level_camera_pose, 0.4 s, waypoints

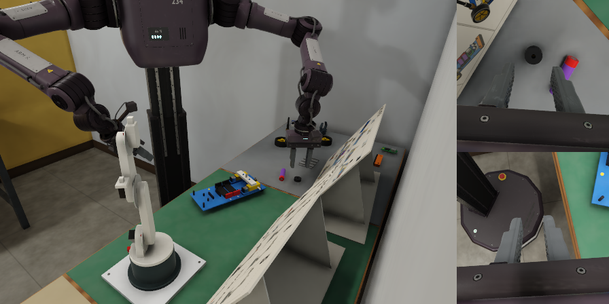R -254 399 764, 42 76 49, 75 1 -66, 23. L 249 476 846, 0 100 0, -100 0 -1, 41. Base. Camera 546, 0 45 89, 100 0 0
R436600441542576549575501434023 L562619461500600500400500499041 B500500500

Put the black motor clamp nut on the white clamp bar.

L562633461501600500400501499041
